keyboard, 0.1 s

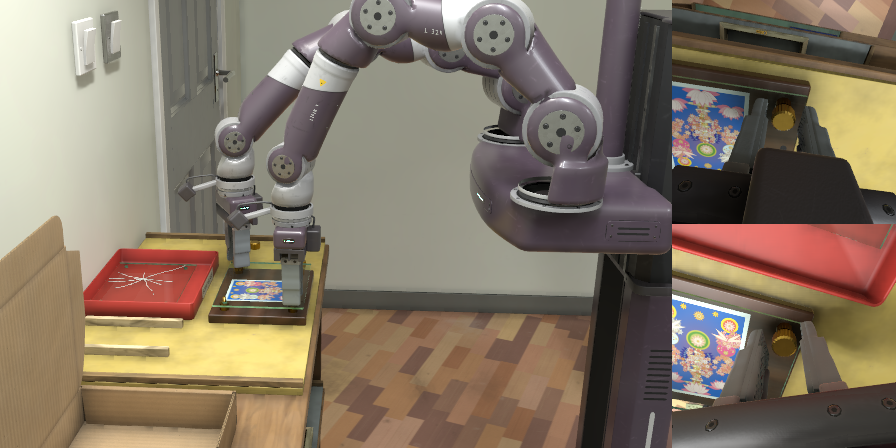R -172 554 1451, 1 100 0, -41 1 91, 31. L -64 552 1283, 1 100 0, -6 0 -100, 31. Base. Camera 613, 0 32 95, 100 -1 0

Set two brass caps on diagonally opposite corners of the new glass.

-
